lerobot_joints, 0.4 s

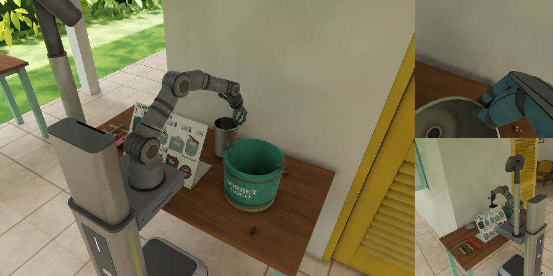R joints 6 40 -11 78 1 41 16, 585 -129 901, -22 12 -97, 84 -48 -25, 0, tips 13 32 104, 18 41 105, 2 41 104. Torso joints 524. Base. Camera -540 -642 1700, 69 42 -59, 52 -85 1
{"j1.pos": 6.0, "j2.pos": 40.3, "j3.pos": -11.0, "j4.pos": 77.8, "j5.pos": 1.3, "j6.pos": 41.0, "j7.pos": 15.7, "grip.pos": 0, "thumb_x.pos": 12.8, "thumb_y.pos": 32.2, "thumb_z.pos": 103.7, "index_x.pos": 17.8, "index_y.pos": 41.2, "index_z.pos": 105.2, "middle_x.pos": 1.8, "middle_y.pos": 40.9, "middle_z.pos": 104.0, "t1.pos": 523.9, "forward.pos": 0.0, "left.pos": 0.0, "turn_left.pos": 0.0}

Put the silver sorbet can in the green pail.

{"j1.pos": 12.3, "j2.pos": 33.4, "j3.pos": -5.4, "j4.pos": 64.4, "j5.pos": 3.7, "j6.pos": 60.5, "j7.pos": -1.9, "grip.pos": 0, "thumb_x.pos": 19.8, "thumb_y.pos": 72.2, "thumb_z.pos": 75.7, "index_x.pos": 13.7, "index_y.pos": 11.2, "index_z.pos": 85.2, "middle_x.pos": 4.1, "middle_y.pos": 28.8, "middle_z.pos": 96.0, "t1.pos": 524.1, "forward.pos": 0.0, "left.pos": 0.0, "turn_left.pos": 0.0}
